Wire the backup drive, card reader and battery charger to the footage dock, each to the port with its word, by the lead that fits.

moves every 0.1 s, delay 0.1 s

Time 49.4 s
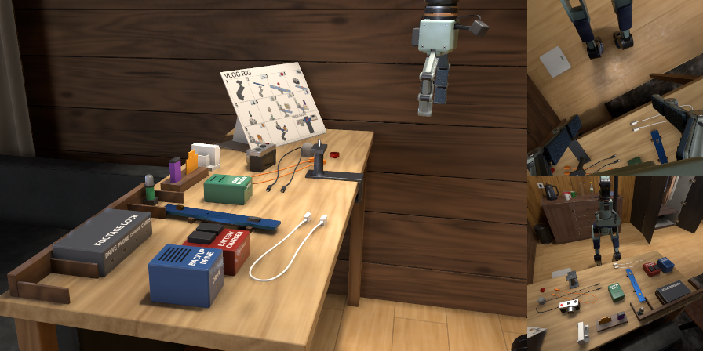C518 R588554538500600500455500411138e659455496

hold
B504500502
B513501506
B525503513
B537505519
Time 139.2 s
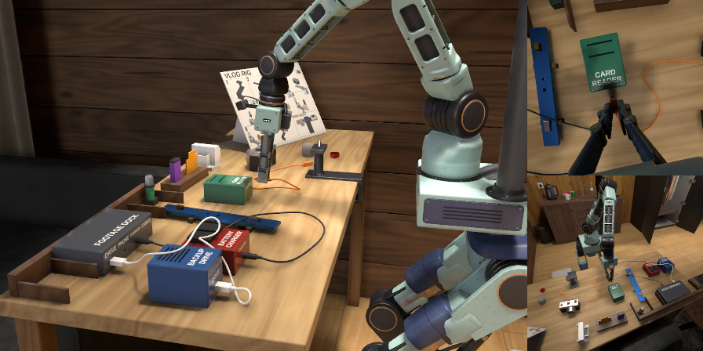C518 R499609591489599503520499598013e565485550

R500517499e489507498
R500510500500501500500
R501505500
hold
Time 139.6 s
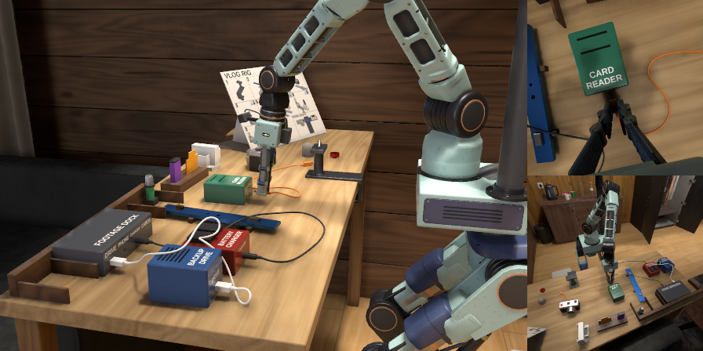C518 R499615590488599503524500597013e560488548

hold
hold
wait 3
R495500500
R491500500
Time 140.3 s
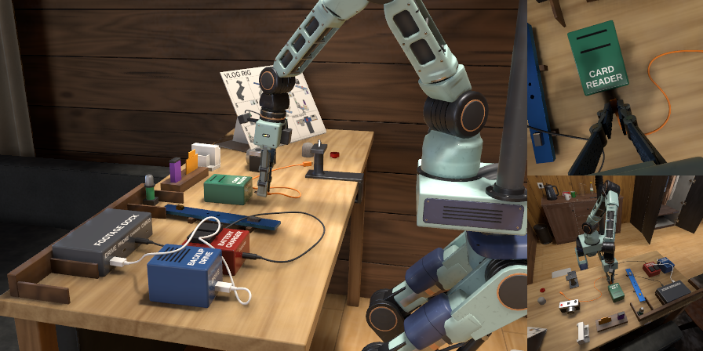C518 R499616590488599503524500597013e560488548

R492500501
R496500501
R496499501
R495499502
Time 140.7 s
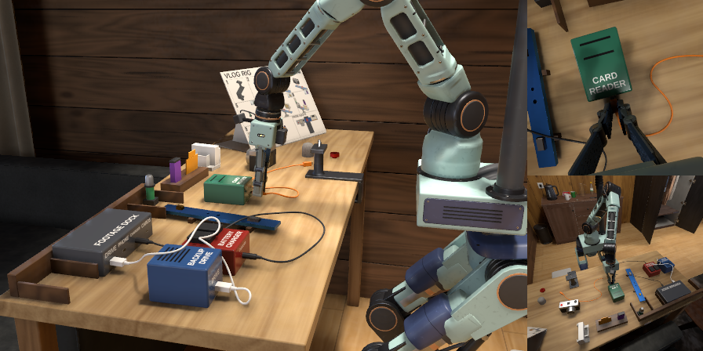C518 R496616590488599503524500597013e558490548

R495500502
R495500502
R496501501
R497502501
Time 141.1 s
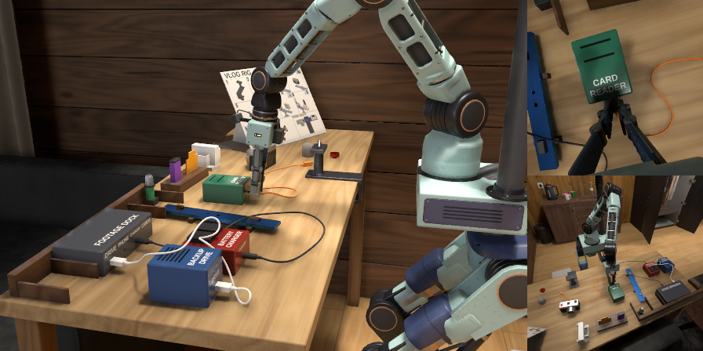C518 R495616591489599503524500597013e557491548

R497502501499500499500
R497502500499500498500
R498502500499500496500
R498503500499499495500
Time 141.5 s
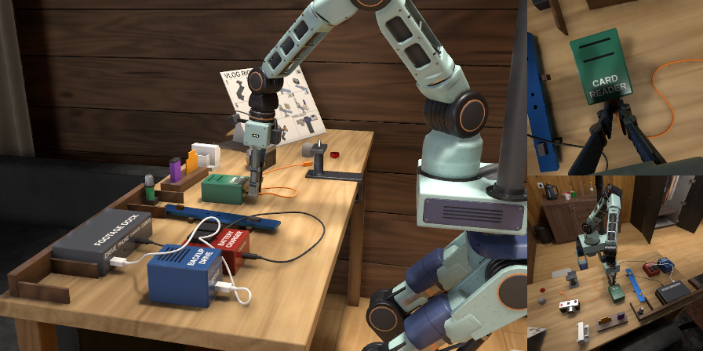C518 R494616591491600502524500597013e555492548

R498504501499496496500
R498505501499495497500
R497505500499503497500
R496505499500510498500
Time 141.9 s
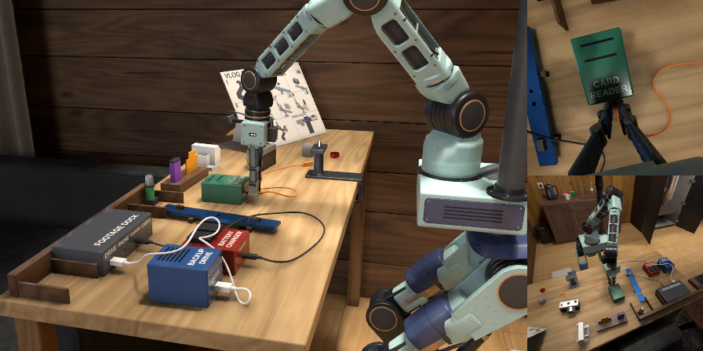C518 R493616591496600500521500598013e552494549

R496505500500502499500
R497506501500492499500
R497506501500498499500
R496506500500508499500
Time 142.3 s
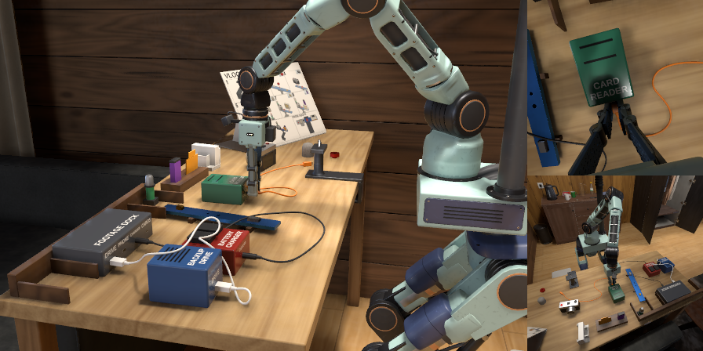C518 R493616591498600500521500598013e551495548

R496506500500502499500
R496506502500492499500
R495506501499498499500
R495506500500508499500
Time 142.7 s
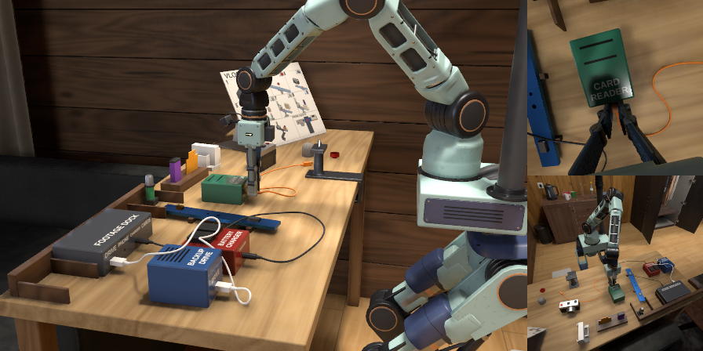C518 R493616592499600500521500598013e550496548

R495506501500501499500
R496507502500492499500
R496507501500499499500
R496507500500508499500
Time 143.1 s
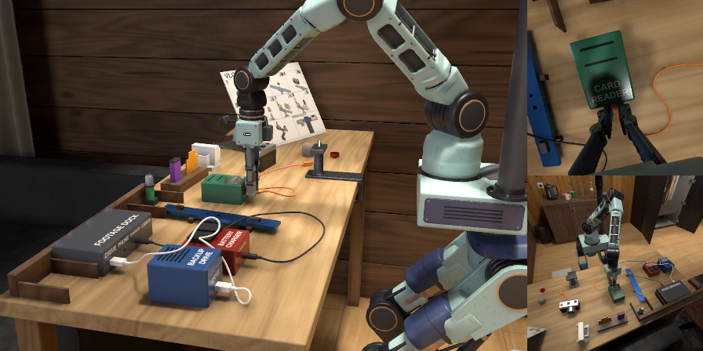C518 R492616592500600500522500598013e549497549

R495507501500501499500
R495507502500492499500
R495506501500499500500
R495506500500509500500
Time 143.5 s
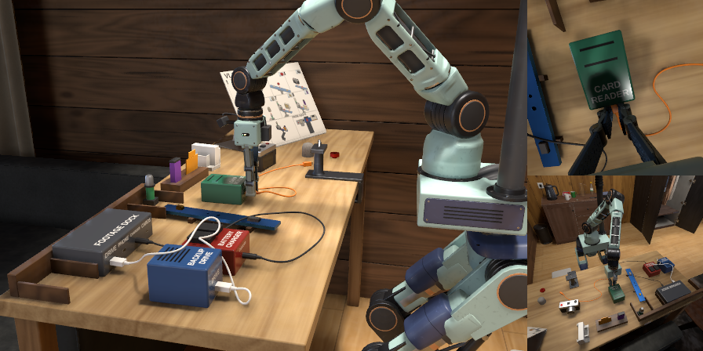C518 R492616592502600500521500598013e549498548

R496506500500505499500
R497506501500497499500
R497506501500496500500
hold
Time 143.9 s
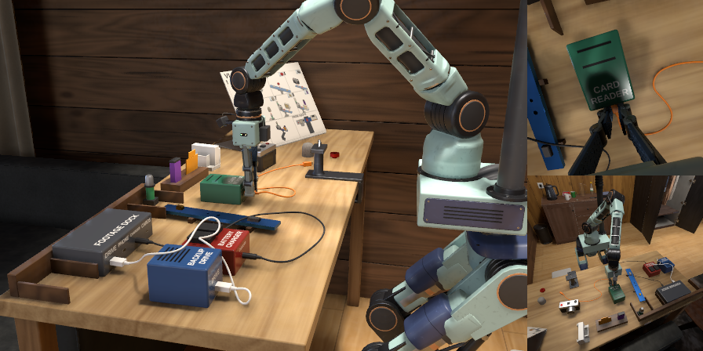C518 R491616592502600500525500597013e548498548

hold
R497506501500496499500
R496506501499494499500
R496506500499502499500
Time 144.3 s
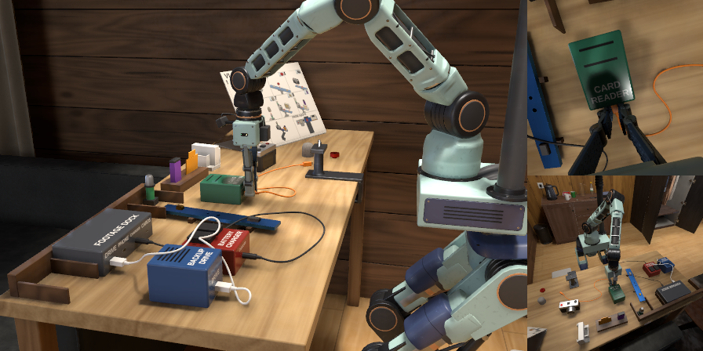C518 R491616592502600500521500598013e548498549

R495506500500510499500
R495507501500502499500
R496507501500492499500
R497507501500498499500
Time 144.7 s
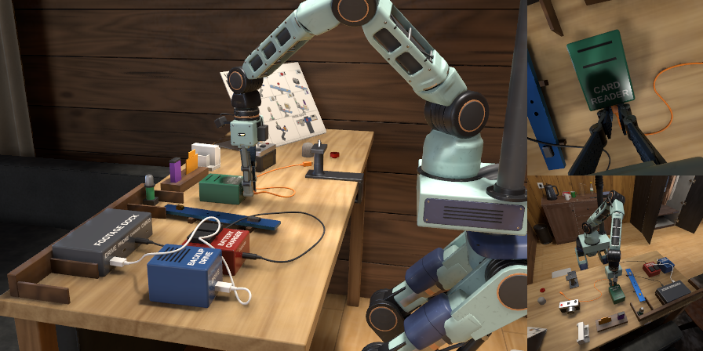C518 R490616592503600499523500597013e547499549

R496507500500508499500
R496507501500502498500
R496507501500492498500
R495507501500498499500
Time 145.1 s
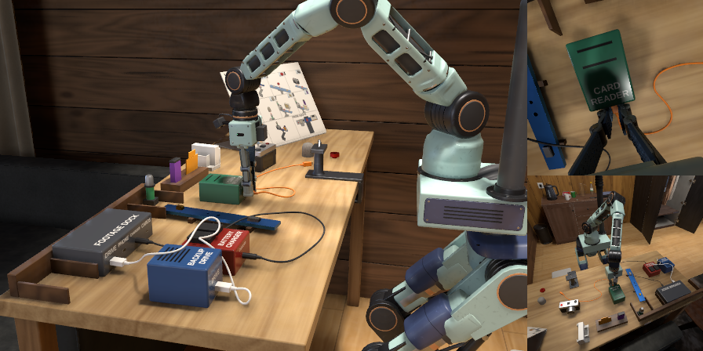C518 R490616592505600499524500597013e546500549

R495507501500508500500
R495507501500505500500
R496506501500498499500
R496506501500496500500
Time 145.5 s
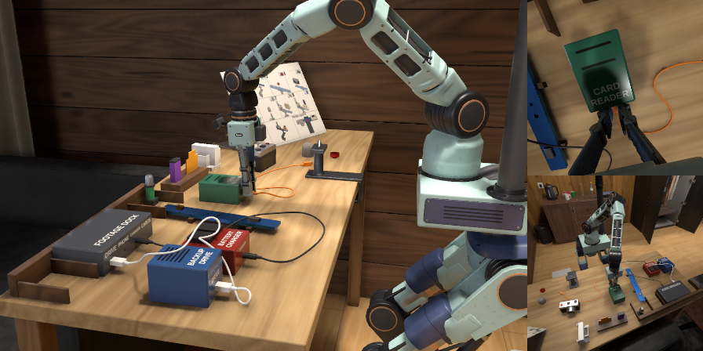C518 R490616592506600498527500596013e545501549

hold
hold
R496506501500496500500
R495507501500494499500
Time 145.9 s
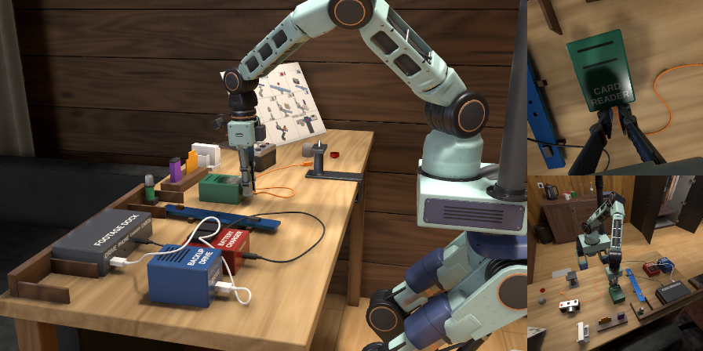C518 R490616592506600499524500597013e545501549

R495507501500502499500
R497507500499510499500
R496507500500502499500
R496507501500492499500
